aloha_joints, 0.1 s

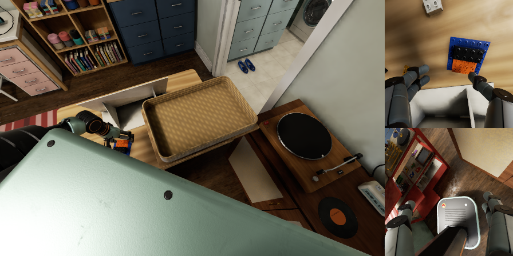R joints -42 2 81 69 -22 36, 170 -174 765, 48 34 -81, 0 -92 -39, 126, tips 0 -75 146, 12 74 147, -12 74 147. L joints -40 63 101 59 -46 -54, 289 476 922, 16 -9 -98, -43 89 -15, 74, tips 0 46 145, 12 -45 146, -12 -45 146. Torso joints 926. Base. Camera 110 26 1669, 44 17 -88, 37 -93 0
[-0.694, 1.096, 1.766, 1.038, -0.799, -0.951, 0.59, 0.000, 0.046, 0.145, 0.012, -0.045, 0.146, -0.012, -0.045, 0.146, -0.729, 0.042, 1.421, 1.208, -0.383, 0.635, 1.00, 0.000, -0.075, 0.146, 0.012, 0.074, 0.147, -0.012, 0.074, 0.147, 0.926, 0.000, 0.000, 0.000]

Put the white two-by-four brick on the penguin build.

[-0.604, 0.971, 1.700, 1.167, -0.690, -0.919, 0.59, 0.000, 0.046, 0.145, 0.012, -0.046, 0.146, -0.012, -0.045, 0.146, -0.730, 0.042, 1.422, 1.207, -0.383, 0.636, 1.00, 0.000, -0.075, 0.146, 0.012, 0.074, 0.147, -0.012, 0.074, 0.147, 0.926, 0.000, 0.000, 0.000]
